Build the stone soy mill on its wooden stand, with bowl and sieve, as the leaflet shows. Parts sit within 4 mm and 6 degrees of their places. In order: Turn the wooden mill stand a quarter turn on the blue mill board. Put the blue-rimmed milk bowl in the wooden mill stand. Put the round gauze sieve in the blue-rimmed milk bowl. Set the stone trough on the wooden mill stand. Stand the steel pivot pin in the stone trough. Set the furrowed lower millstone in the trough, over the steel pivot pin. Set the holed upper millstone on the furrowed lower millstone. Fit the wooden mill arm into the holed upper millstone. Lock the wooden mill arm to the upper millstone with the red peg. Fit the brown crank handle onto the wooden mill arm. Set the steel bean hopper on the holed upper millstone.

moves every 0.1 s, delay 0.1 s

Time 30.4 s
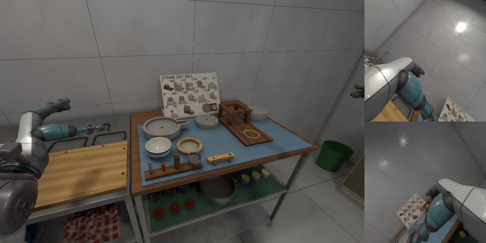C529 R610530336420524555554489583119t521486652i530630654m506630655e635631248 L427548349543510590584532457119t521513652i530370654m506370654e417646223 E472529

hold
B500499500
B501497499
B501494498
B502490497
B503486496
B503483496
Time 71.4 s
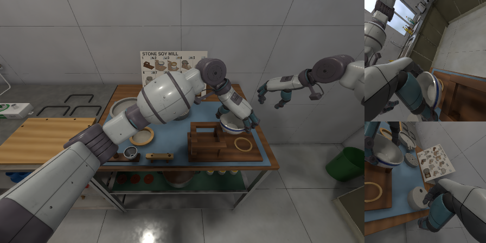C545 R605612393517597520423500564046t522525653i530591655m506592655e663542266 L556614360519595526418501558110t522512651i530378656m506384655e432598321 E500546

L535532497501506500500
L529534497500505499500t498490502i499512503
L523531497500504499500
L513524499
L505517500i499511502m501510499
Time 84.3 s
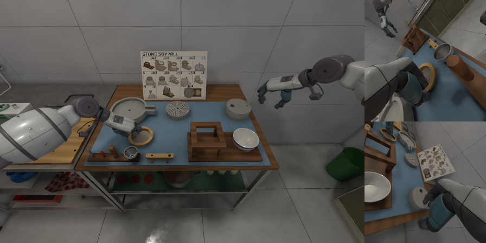C545 R605612393517596520423500564046t522525653i530591655m506592655e663542266 L435650372500597526400500501010t521463653i529434653m505430654e350586269 E500546

L500505501e495479508
Le496480508
Le496481507
Le497481507
Le498481508
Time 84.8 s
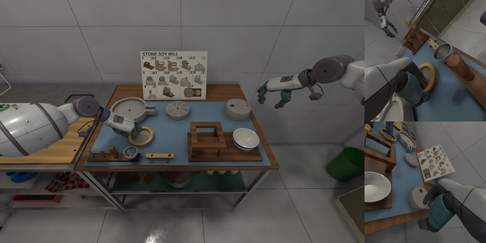C545 R605612393517596520423500564046t522525653i530591655m506592655e663542266 L435650372500597526400500501010t521463653i529434653m505430654e347575272 E500546

Le498481508
Le499482508
Le499482507
Le500482508
Le500482508
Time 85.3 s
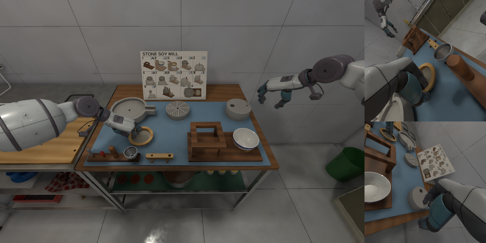C545 R605612393517596520423500564046t522525653i530591655m506592655e663542266 L435650372501597526400500501010t521463653i529434653m505430654e346565276 E500546

Le501482508
Le502482509
hold
hold
hold
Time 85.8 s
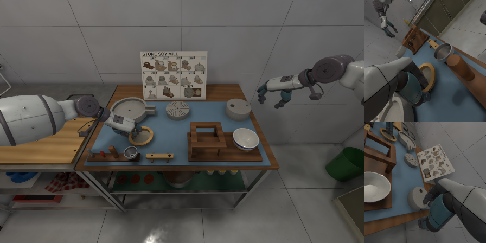C545 R605612393517596520423500564046t522525653i530591655m506592655e663542266 L435650372501597526400501501010t521463653i529434653m505430654e346556279 E500546

L501494500
L504484500500501501500i500509497m501506497
L515473501500502501500t502484496i500508498m501505498
L527470499500504500500t501487497i500508498m501504498e505489511
L538472498500506500500t501488497i500509497m500504498e510490518
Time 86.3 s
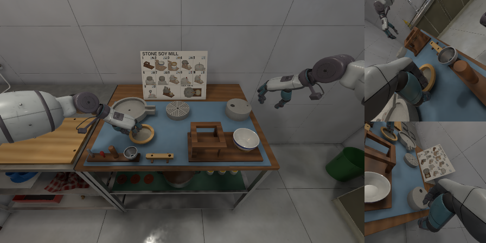C545 R605612393517596520423500564046t522525653i530591655m506592655e664542265 L438644372500597526400500502010t521461653i530432654m506430654e346554279 E500546

L544477498500507500500e514494522
L547479498500508500500e517495525
L547479498500508500500e519495526
L546479498499507500500e521494527
L546479497499507500500e522494527
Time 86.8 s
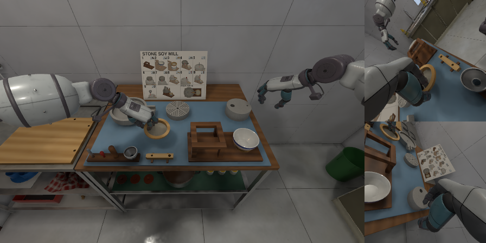C545 R605612393517597520423500564046t522525653i530591655m506592655e663542266 L460631371503597526401500515010t522462653i530432655m506430654e353550291 E500546

L547480498500508499500e523493527
L548482498500508499500
L548483499500508500500
L549487497500508500500
L550492498500508499500e533498528
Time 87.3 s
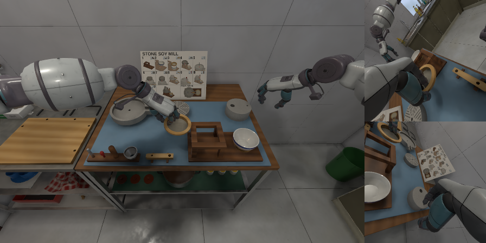C545 R605612393517596520423500564046t522525653i530591655m506592655e663542266 L485621370507597524404500528010t522462653i530432655m506430654e367547306 E500546

L550498498500508499500
L551500498500508500500
L551500498500508500500e541503526
L551500498500508500500e541501524
L550500498501508499500e542503522
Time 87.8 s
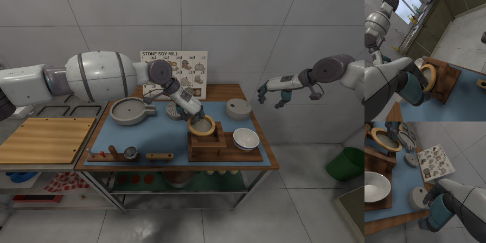C545 R605612392517597520423500564046t522525653i530591655m506592655e663542266 L511619369511597523409500542010t522462653i530432655m506430654e386548320 E500546

L550500497501508499500e543506520
L551499498500508500500t501486496i499510496m500505498e546505519
L551500498500508500500t501488497i499509496m500504498e548505517
L551502498500508500500t501486496i500510496m500505498e548506515
L550505498501508499500t501484495i500511495e547509512
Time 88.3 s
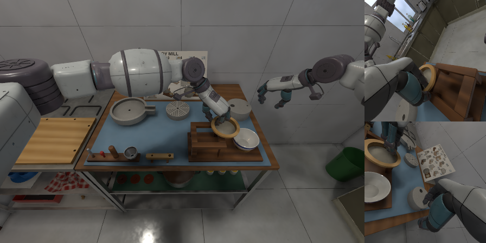C545 R605612393517597520423500564046t522525653i530591655m506592655e663542266 L538619368514597521417500555010t522462653i529433655m506430654e410550331 E500546

L548511497500507500500t501482495i500513495m501506498e549511510
L545514499501507500500m501506497e546511507
L538518499501506499500e541513504
L523519499e525513501
L509514500500501500500
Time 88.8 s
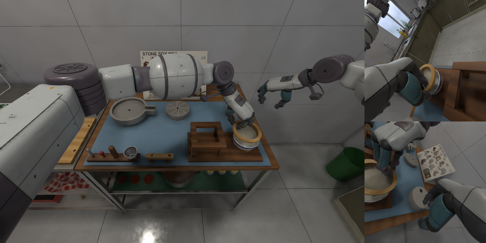C545 R605612392517597520423500564046t522525653i530591655m506592655e663542266 L562625367517597519425500566010t521461653i530433654m506430654e434556336 E500546

L500511499
L499507499t501488497i499509497m500504499
L499503500501500499500
Lm500504498
hold
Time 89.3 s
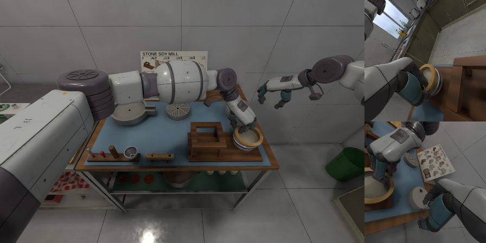C545 R605612393517596520423500564046t522525653i530591655m506592655e663542266 L565630367517597519425500567010t521462653i529433655m506430654e438559335 E500546

hold
L498501501496500498500
L496503502494500496500
L496504502495500496500t501486496i500509496
L498503501t501487496
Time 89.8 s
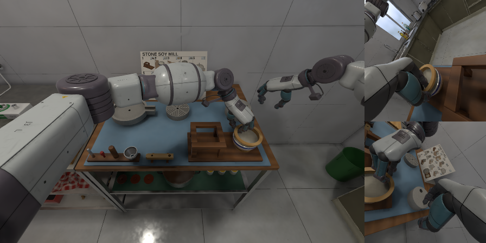C545 R605612393517597520423500564046t522525653i530591655m506592655e663542266 L564631367520597515425505566010t521462653i529433655m506430654e436562335 E500546

L500504500
L500507500t501488497
L500508500
L500507500
L500506500
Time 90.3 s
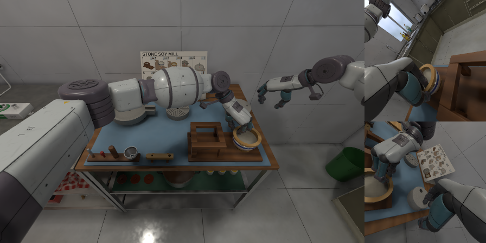C545 R605612393517597520423500564046t522525653i530591655m506592655e663542266 L564634368522597513426508566010t521462653i530433654m506430654e436565334 E500546

L500505500
L500504500
Lt501486496
Lt501484496i500510496m500505498
Lt502482495i500511496
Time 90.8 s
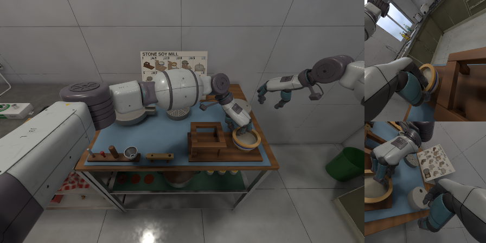C545 R605612393517596520423500564046t522525653i530591655m506592655e663542266 L564636368522597513426508566010t521462653i530433654m506430654e436567334 E500546

Li499512496
hold
Lt502482495i499512495
L501501499
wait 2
L500501499
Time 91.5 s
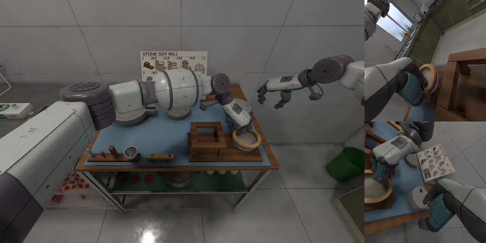C545 R605612393517597520423500564046t522525653i530591655m506592655e663542266 L564636367522597513426508566010t521462653i529434654m506431654e436567334 E500546

hold
L501502499
hold
hold
L500502500
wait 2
Rt500497500i500503500m500502500 Lt501491498i500506498m500503499
Rt500494500i500507500m500506500 Lt499500500i500501500m500501500
Rt500491500i500509500m500509500 Lt500501500i500499500m500499500
Rt500490500i500509499m500509499
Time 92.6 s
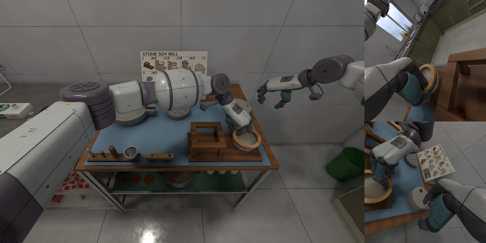C545 R605612393517597520423500564051t522522653i530594655m506594655e663542266 L564636367522597513426507566011t521463653i529433654m506430654e436567334 E500546

Rt500493500 L500501500t501500500i500499500m500498500
Ri500503500m500503500 L500501500t501500500i500498500m500498500
Rt500499500 Lt500504500i500494500m500494500
Lt500508499i500484500m500489500
Lt500510500i500481500m500487501
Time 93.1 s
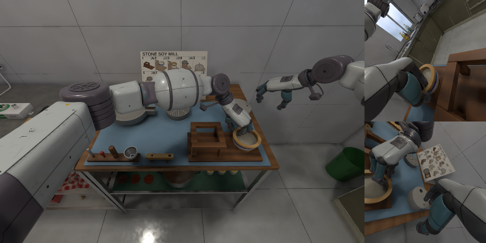C545 R605612393517597520423500564070t521513653i530603655m506603655e663542266 L564636367522597513426508566016t521465653i529431654m506427654e436567334 E500546

L500499500t501509500i501476499m500488501e501495502
L500491500t501505500i501485499
L500480500t500501500i501497501m500496500
L495470501500499500500t500498500i500504501
L487466504499498501500i500506501e487479503
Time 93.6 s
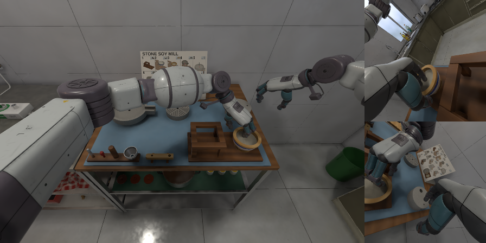C545 R605612393517597520423500564070t521513653i530603655m506603655e663542266 L564632367522597513426508566047t521476653i530405654m506412655e436564334 E500546

L469471510499496501500e472481500
R499500500 L452482515498495501500e459487495
R496500501499501500500 L441492518497493501500e453494491
R491500502 L440497518497493501500e454496489
R480502504499503502500 L440501518498493502500e457498488
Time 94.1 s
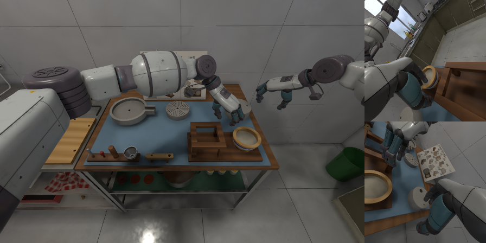C545 R604612393517597520423500564070t521513653i530603655m506603655e663542266 L546620373519597513420507560042t522474653i530411654m506411655e419556333 E500546

R468505506499506503500 L441502518498493502500e459498487
R455505509498508504500 L441501519497493502500e462498486
R446506510497509505500e484500530 L440503519497493502500e464498485
R441506511497510506500e481500533 L440504519498493501500e465498484
R440506511498510506500e479503534 L441505518498492501500e467499484
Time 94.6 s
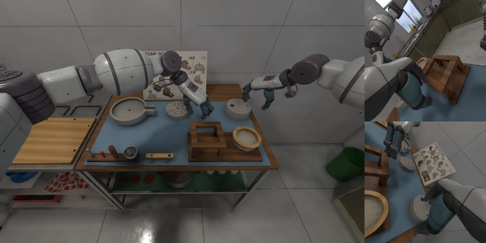C545 R586614396512598515431498572070t521513653i530603655m506603655e658542276 L514620382515598511413507549042t522474653i530411654m506411655e398555326 E500546

R440506510498510505500e477506535 L441505518498492502500e470500484
R439507510498510505500e474507536 L442505518498493502500e474499485
R439507511498510506500e471508536 L441505518498493502500e476498485
R439507511497510506500e469510535 L441505518498493502500e478499485
R440507510497510506500e467511534 L441505518498493502500e480499486
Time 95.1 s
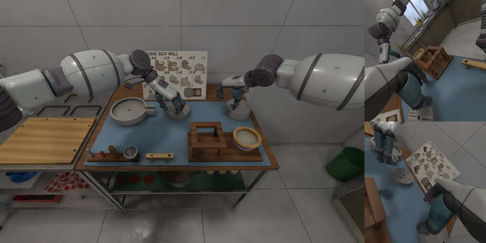C545 R553617401505600509446495584070t521513653i530603655m506603655e645545295 L483623391511599510407507537042t522474653i530411654m506411655e382554317 E500546

R439507511498510506500e465512533 L441505519498493502500e483499488
R440507511498511506500e463513532 L440505519498492502500e485499489
R439507510498510506500e460514531 L441505518498492502500e486499490
R440506511498510506500e458513530 L441504518498493502500e489499492
R440508510498510506500e456514528 L441505518498493502500e493500494
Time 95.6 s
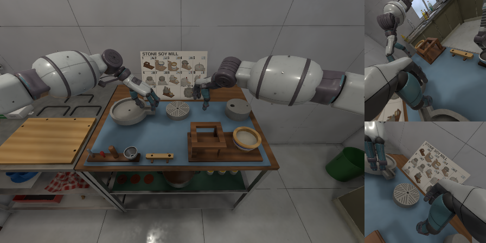C545 R521621407495600503463495593070t521513653i530603655m506603655e626551313 L451625400508599507403506523042t522474653i530411654m506411655e373554310 E500546

R440507511498510506500e454514526 L441505519498493502500e495499496
R439507510498510506500e451515524 L442505518498493502500e498499498
R440509509497510505500e449516522 L441506517498492502500e501501501
R439506510498510505500e448514520 L442504518498492502500e504500503
R440506511498511506500e446513517 L445507517498493503500e509502507
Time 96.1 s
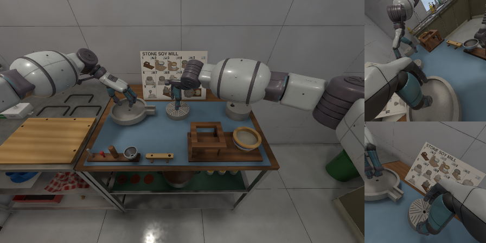C545 R489625412485599500481497598070t521513653i530603655m506603655e601558326 L420628410505600503401504510042t522474653i530411654m506411655e371555309 E500546

R441510510498511506500e445514514 L451510515499494503500e513504510
R445510510498509505500e447513511 L466511511499496502500e513504509
R452513507499508504500e452513507 L482513506e510505507
R471515504500505503500 L494511503500499501500
R489513502 L499505502
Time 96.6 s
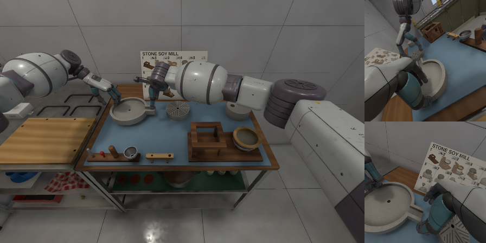C545 R459629417475597499499501600070t521513653i530603655m506603655e573565333 L398633416503600501400503501042t522474653i530411654m506411655e377557313 E500546

R500510501
R501506500500500500500 L502501500
R501503500 L500500500
R500502500
hold
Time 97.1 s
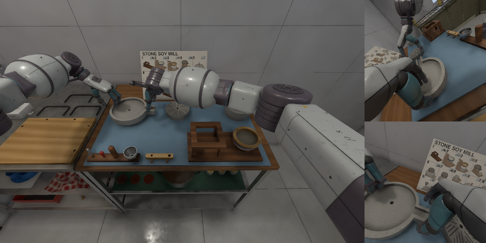C545 R455633418474597500500501600070t521513653i530603655m506603655e569568333 L398634416502600501400502501042t522474653i530411654m506411655e377557313 E500546

hold
hold
hold
hold
R501507501 L500508501
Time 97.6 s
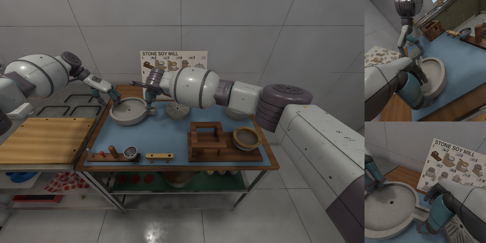C545 R455634418474597500500500600070t521513653i530603655m506603655e569568333 L398634416502600501400502501042t522474653i530411654m506411655e377557313 E500546

R502513502 L500515502
R502518502 L501521502
R501517502e498506498 L501520502500499501500
R500516501e498505498 L500519500
R500513500501500500500 L500515500
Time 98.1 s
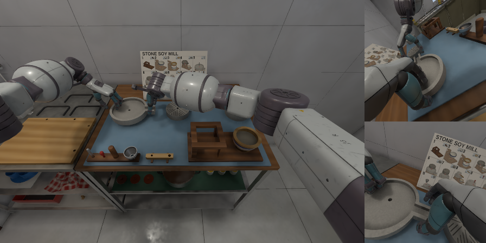C545 R456640418474597499500501600070t521513653i530603655m506603655e568571332 L398642417502600501400502500042t522474653i530411654m506411655e381561315 E500546

R500508499 L499512499
Li500499501
hold
Li500497501
R499501502
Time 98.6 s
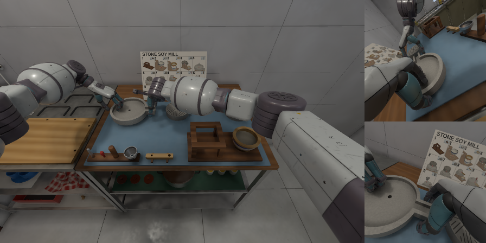C545 R456644419474597500500500600070t521513653i530603655m506603655e568573332 L398643418503600501400503500041t522474653i530413654m506411655e383563316 E500546

Li501497501
Rt500504500i500497500m500496500 L498508500t500497500i501501501m500504500
Rt500506500i500495500m500495500 L498504500t500495500i501503501m500505500
Rm500495500 L498501500m500505500
R500500501t500504500i500495500m500495500 Lt500496500i500505500m500505500
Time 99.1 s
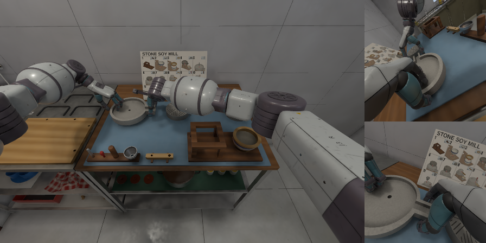C545 R456644419474597500500500600062t521517653i530599655m506599655e568573332 L398643417503600501400503500036t522470653i530413655m506415655e382563316 E500546

Rt500504500i500495500m500495500 Lt500496500i500507500m500505500
Ri500495500m500495500 Lt500496500m500505500
Rt500504500i500495500m500495500 Lt500496500i500507500m500505500
Rt500504500i500495500m500499500 Lt500496500i500508499m500505500
Rt500504500i500499500 Lt499496500i500508499m500505500
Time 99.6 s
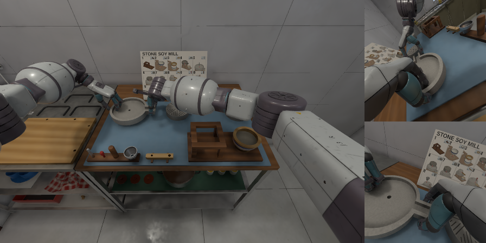C545 R456644419474597500500500600050t522522653i530593655m506593655e568573332 L398643417502600501400502500024t522465653i530418656m506422655e382562315 E500546

Rt500504500i500501500 Lt499496500i500508499m500505500
Rt500504499i500495499m500497499 Lt500501500i500506500m500505500
Rt501516497i500486497m500493498 Li500506500m500505500
Rt502527493i500479495m500489497 Li500507500m500506500
Rt502531492i500478495m500489497 Li500508499m500506500
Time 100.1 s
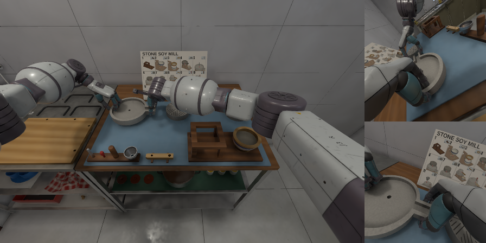C545 R456644419474597500500500600045t522525653i530591654m506591654e568573332 L398643417502600501400502500015t521464653i530427656m506430655e382562315 E500546

Rt502531492i500478495m500489497 Li500509499m500500499
Ri499478495 Lt501487497i499508496m500504497
Lt502475492i499513493m500508495
Rt502532491 Lt503467488i499518491m501512495
Lm501512494
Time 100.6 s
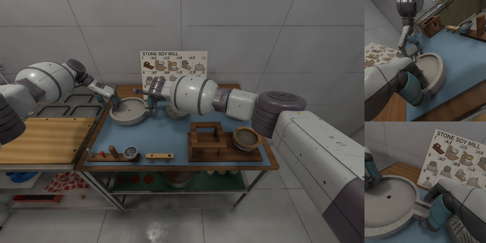C545 R456644419474597500500500600044t522526653i529590654m506590654e568573332 L398643417502600501400502500008t522461652i529433654m506431654e382562315 E500546

hold
L499502499500500500500i499519492
hold
R500499500 L499500499
R500495500 L499497500
R500490500 L499492500
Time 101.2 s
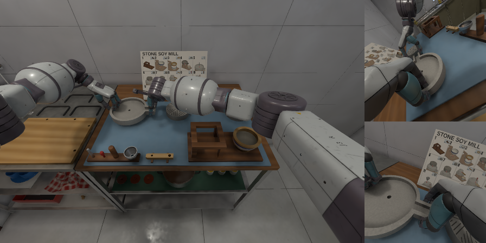C545 R456644419474597500500500600044t522526653i529590655m506591654e568573332 L398643417502600501400502500007t521460652i527433654m506431654e381562315 E500546

R500483500 L499485500
R504476498 L503476498e489485495
R512469493e517484501 L511467493
R521467487e526484499 L519467487
R528472484e533488496 L526470483
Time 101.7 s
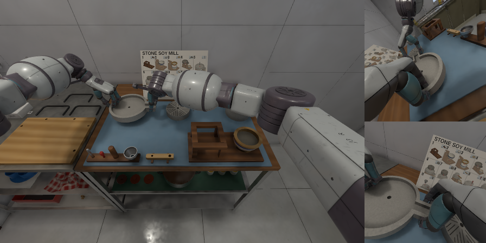C545 R459636417474597500500500600044t521526653i529590655m506591654e572569331 L401636415501600501400501500008t521460653i527433654m506431654e378558312 E500546

R532482482e536493494 L530477482
R534487481e538494492 L532482481
R536486480e540492490 L534484480
R538483479e541491488 L536481479
R540482478500499500500e542491486 L537480477
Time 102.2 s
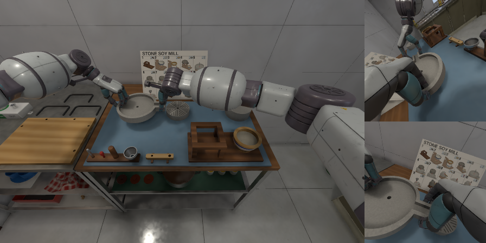C545 R475629408474597500500500600044t521526653i529590655m506591654e590565328 L417629406501600501400501500008t521460653i527433654m506431655e367553304 E500546

R540483477e541490485 L538480476
R541484477e541490483 L538481477
R540484478e540490481 L538481478
R540483478e539490480 L538481478
R540483478e538489478 L538480477
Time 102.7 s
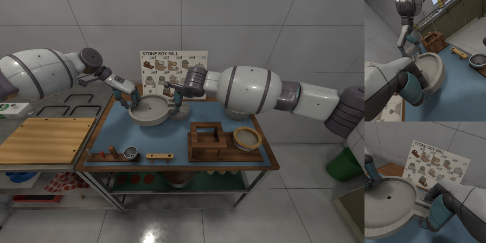C545 R495622397474597501500499600044t521526653i529590655m506591654e611562319 L437622395501600501400501500007t521460653i527433654m506431655e362549300 E500546

R541483477e538490476 L538481476
R541483477e537488475 L538480477
R540484477e536488474 L538482477
R540484478e535488472 L538482478
R541483479e533488470 L538481478
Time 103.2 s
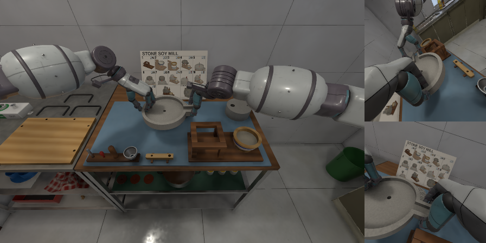C545 R515616386474596500500500600044t521526653i529590655m506591654e631557307 L457616384501600501400501500007t521460653i527433654m506431655e362546300 E500546

R541484478e533488468 L539482477
R541486477500499500500e532488466 L539483476
R541488477e531489464 L539486476500499500500
R541488477e530489462 L539486477
R541489477e528490461 L539487477t502470489i502520491
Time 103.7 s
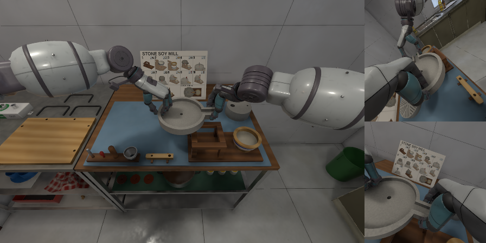C545 R535611375474596500499500600044t521526653i529590655m506591654e648552290 L477611373501600501400501499007t521460653i527433654m506431655e365542304 E500546

R541491477e526491460 L539489476
R541492477e525490458 L539489477
R540493478e521491459 L538491478i499518491
R536497480e519492461 L534495479
R529501484e514496468 L527499483
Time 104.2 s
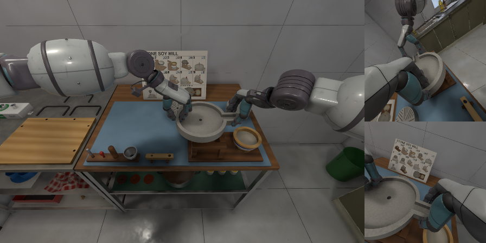C545 R555609364474596500499500600044t521526653i529590655m506591654e661548269 L497609362501600501400501499008t522460653i531433654m507431655e372539310 E500546

R519505489e508498480 L518503488
R511505495500500499500e504498490 L509503494
R504504498 L502502497
R501501499 L500499499
R501499499 L499497499
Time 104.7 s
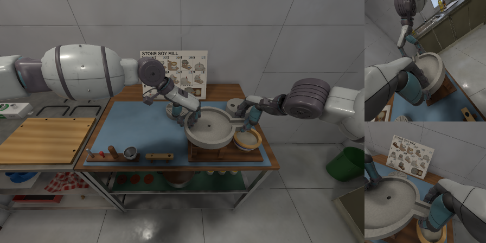C545 R562613360474597499499500600044t521526653i529590655m506591654e665547260 L504613358501600501400501499008t522460653i531432654m507431655e377539314 E500546

hold
L500494498
hold
R501496499
hold
hold
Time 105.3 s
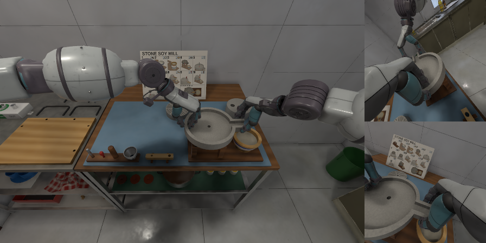C545 R562614360474597499499500600044t521526653i529590655m506591654e665547260 L504614358501600501400501499008t522460653i531432654m507431655e377540314 E500546

Rt504532491i500478494
R501496498500500501500
R501498497500501502500 L499494498500501501500
R500500497 L499495498500501502500
R501502498 L499497499
R501503498 L499500499
